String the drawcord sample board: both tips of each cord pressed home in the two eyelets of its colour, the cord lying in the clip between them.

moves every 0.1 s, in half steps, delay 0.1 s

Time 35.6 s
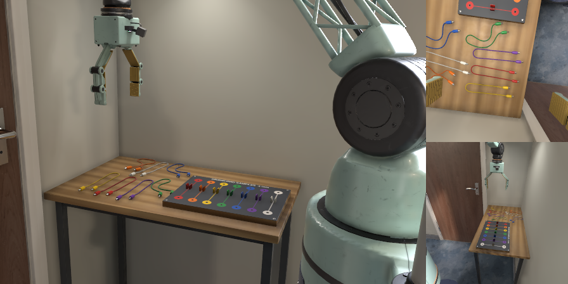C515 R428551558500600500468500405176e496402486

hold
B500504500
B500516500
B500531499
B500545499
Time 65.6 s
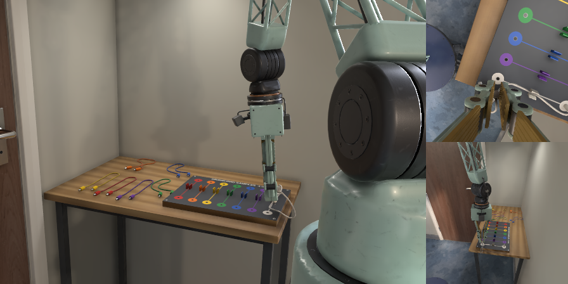C515 R540602513512599496507504600009e536405483

hold
hold
hold
hold
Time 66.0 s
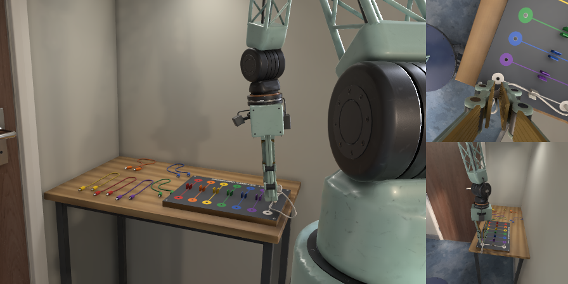C515 R540602513512599496507504600009e536405484

R485514500499500497500
R471526500
R473530501
R489522500
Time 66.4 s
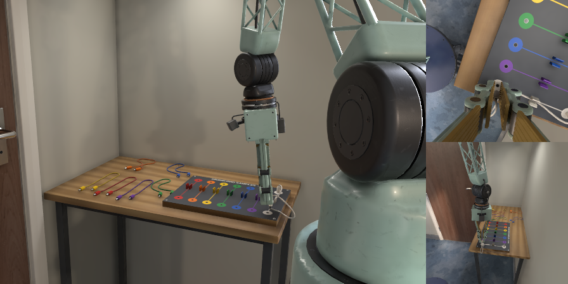C515 R536605513514599495507504600009e533407485

R500514500
R502510501
R503506497
R503508499
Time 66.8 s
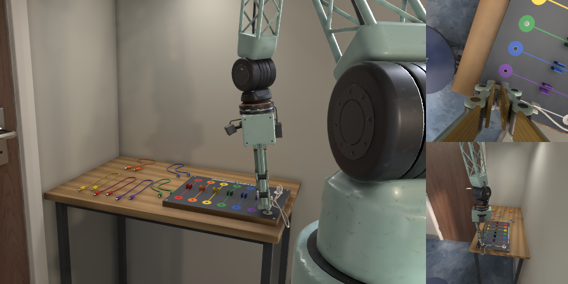C515 R536608513513599495507504600009e532410488

R503510499
R503512499
R503516497500500504500
R503520497500500511500
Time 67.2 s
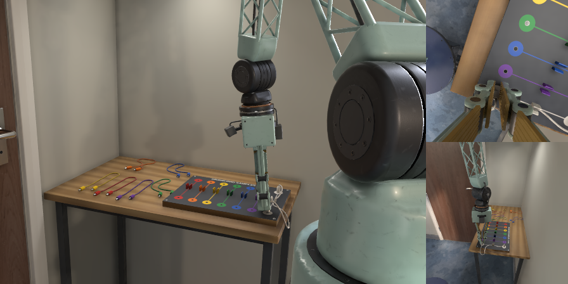C515 R536609513513599495507504600009e532410489

R503520497500500515500
R503516497501502513500
R505516498
R504516500499500502500
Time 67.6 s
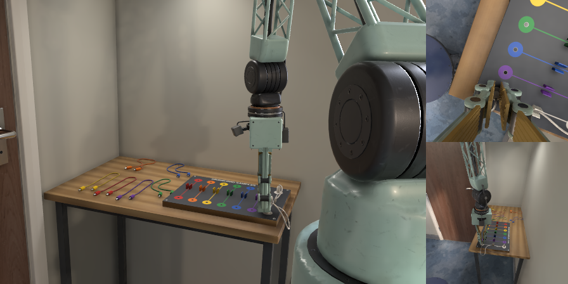C515 R536610513504600497507503600010e537411490

R503516499
hold
R503514497
R503508499
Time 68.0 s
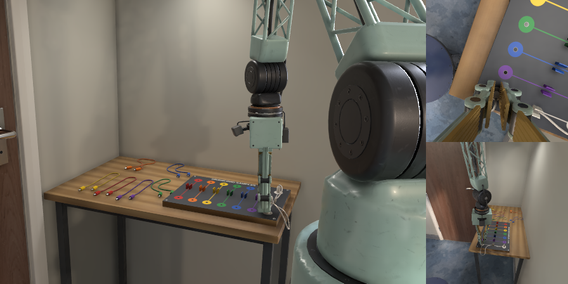C515 R536610513505600496507503600009e537411490

R503502499497500501510
R503500499
hold
hold
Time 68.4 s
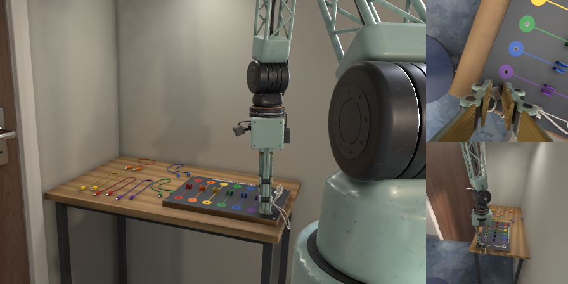C515 R537610513504600496506504600020e538411490

R500498500
R496492500
R487482501
R471468507502494501500
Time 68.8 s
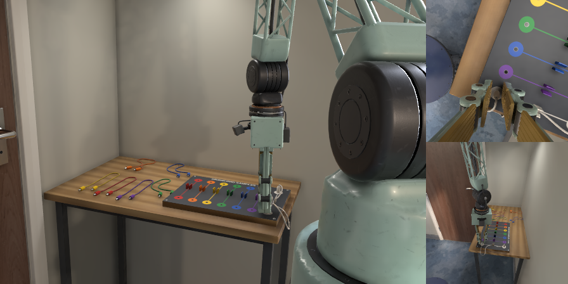C515 R536609513504600496506504600020e538410490

R452456514502486501500
R428456524503474499500
R407464535503462499500
R391480543500452500500
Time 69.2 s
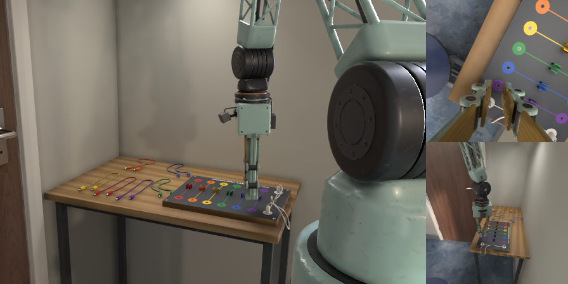C515 R525601516505600498493502600020e532405483

R380494547502446501500
R371506552502440501500
R370510551503440503500
R369510553503440503500
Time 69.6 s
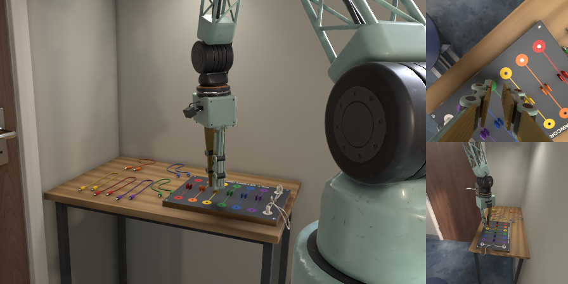C515 R500599526507600501455502589020e516407480

R370510551505440504500
R368510550504438506500
R370512551502440505500
R372514550502442505500
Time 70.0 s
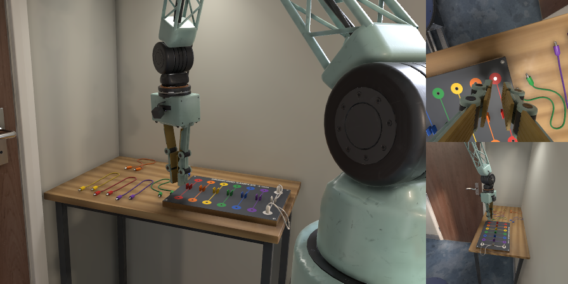C515 R473601536505600503422502562020e500414480

R376518545503446503500
R396522536504460506500
R418524531504472506500
R450524519
